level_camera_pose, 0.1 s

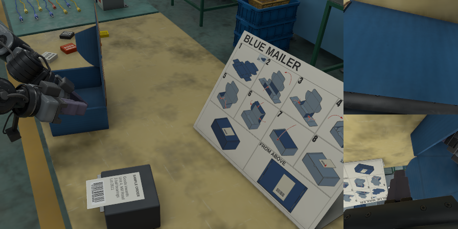R -217 493 675, 60 56 58, -70 0 72, 0. L -259 617 823, 57 81 13, -23 0 97, 72. Base. Camera 1489, 0 60 80, 100 0 0
R446623419560556558430500572000 L435654456557581513477500597072 B500500500

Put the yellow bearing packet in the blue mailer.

L434649456
